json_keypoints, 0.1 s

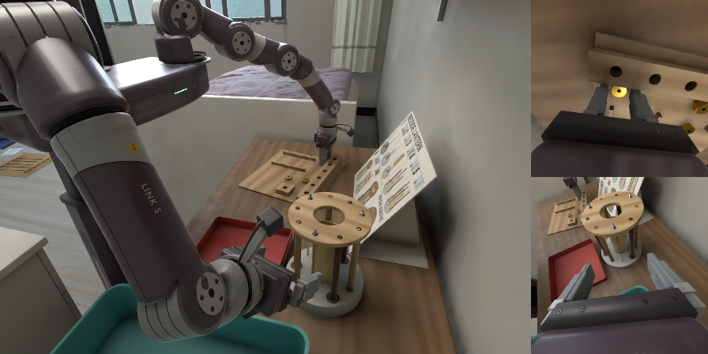R 508 -108 226, 5 82 -57, 100 -7 -1, 94. L 304 619 25, 0 0 -100, 0 -100 0, 38. Base. Camera 666 -402 598, -46 72 -52, 86 51 -4
{"right": {"points": [501.6, -206.1, 294.7, 451.0, -103.8, 226.7, 564.7, -111.7, 225.8]}, "left": {"points": [304.4, 618.5, 144.9, 304.4, 589.5, 24.9, 304.4, 647.7, 25.0]}, "base": [0.0, 0.0, 0.000]}

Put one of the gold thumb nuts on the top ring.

{"right": {"points": [501.4, -206.3, 294.1, 450.8, -103.9, 226.2, 564.5, -111.9, 225.2]}, "left": {"points": [304.1, 618.4, 143.3, 304.4, 589.9, 23.2, 304.3, 648.0, 23.4]}}
